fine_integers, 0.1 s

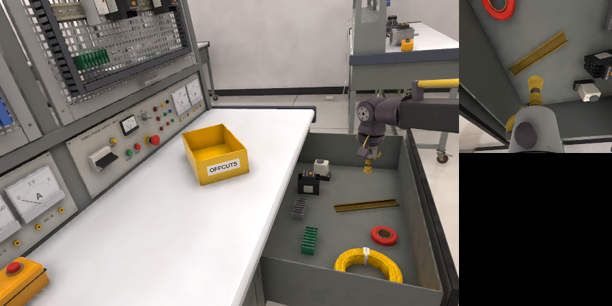R 597 545 719, 0 0 -100, 0 100 0, 40. Camera -257 604 1224, 82 37 -45, 35 -93 -13
59742,54461,71919,-3,-31395,0,4000

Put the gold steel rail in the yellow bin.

60979,54133,67302,-1,-31417,3,4000
